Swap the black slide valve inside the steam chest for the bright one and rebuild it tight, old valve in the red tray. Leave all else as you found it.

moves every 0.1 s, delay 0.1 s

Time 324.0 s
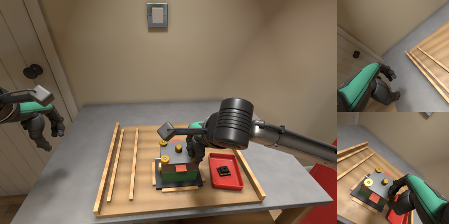C535 R521592326500600501491499600013t513531624i525557624m507561625r490543556l478542551e604564280 L429577327500600500510500400035t515478625i524428626m507428626r490459566l479461559e377551239

hold
hold
Rt510532486i496488495
Rt509530487m499481490
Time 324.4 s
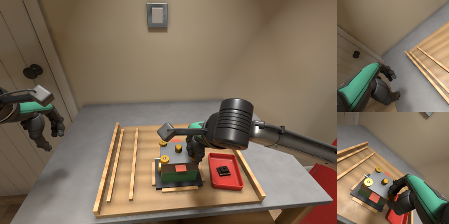C535 R521592326500600501491499600012t514531624i525557625m506561625r490543556l478542551e604565280 L429577327500600500510500400035t515478625i524428626m507428626r490459566l479461559e377551239

Rt505515495i498494498m500490496
Rt499500500i501500500m501500500
Rt499499500i501501500m503503501
Rt499499500i501502500m501503500
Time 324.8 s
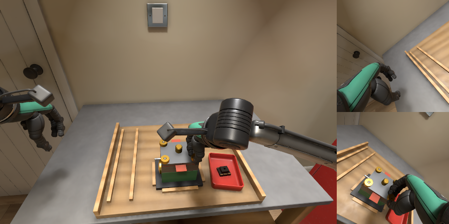C535 R521592326500600501491499600015t515529624i525558625m505561625r490543556l478542551e604564280 L429577327500600500510500400035t515478625i524428626m507428626r490459566l479461559e377551239

Rt500499500i500502500m501503500
Rt500498500i500503500m501503500
Rt500494500i500509500m501508500r500500503l500500502
Rt501494500i499509500m500506500r500500504l500499503
